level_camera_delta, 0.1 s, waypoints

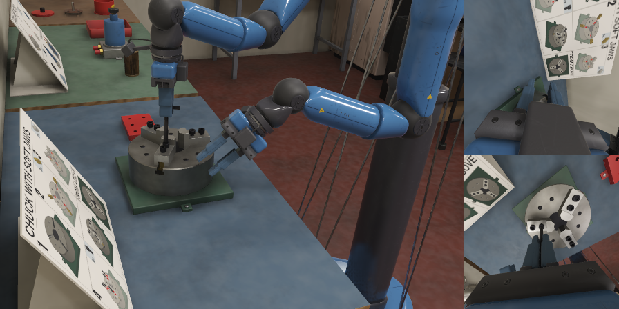R -122 463 1024, 0 100 0, 6 0 100, 7. L -19 519 889, -74 64 -23, -67 -72 17, 30. Base. Camera 685, 3 49 87, 100 -6 0

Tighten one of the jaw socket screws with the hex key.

R500506500500494500493 L500500500501501499500 B500500500
